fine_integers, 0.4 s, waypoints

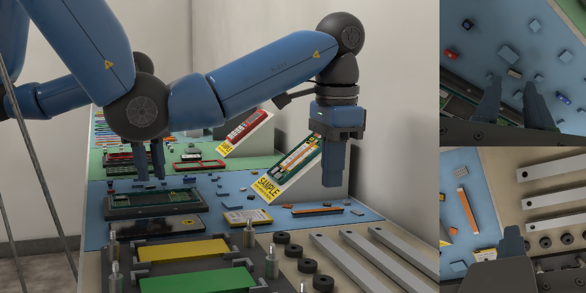R 569 -199 89, 0 0 -100, 0 -100 0, 0. L 305 116 28, 10 -16 -98, 86 51 0, 32. Base. Camera 224 -891 314, 22 95 -22, 97 -23 0
56917,-19927,8940,31405,0,-21,0,30503,11575,2844,14714,25848,-1416,3167,0,0,0

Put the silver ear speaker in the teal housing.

56942,-19939,8919,31407,1,-27,12,30698,11395,3247,15484,27215,-153,3167,-7,-6,-1
